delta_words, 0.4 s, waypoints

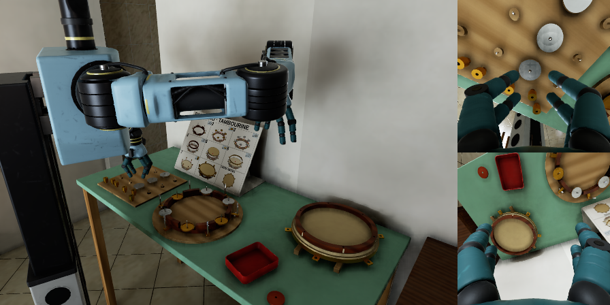R 133 287 850, 0 100 0, -46 0 89, 112, tips 19 -66 131, 19 66 131, -19 66 131, -19 -66 131. L -380 568 1151, 1 100 0, 99 -1 -16, 39, tips 19 28 131, 19 -28 131, -19 -28 131, -19 28 131. Base. Camera 651, 0 38 92, 100 0 0

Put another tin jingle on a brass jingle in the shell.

R right 1 down 1 away 1 L left 7 down 58 away 5 cw 3 open 1t500500500i500500500m500500500r500500500
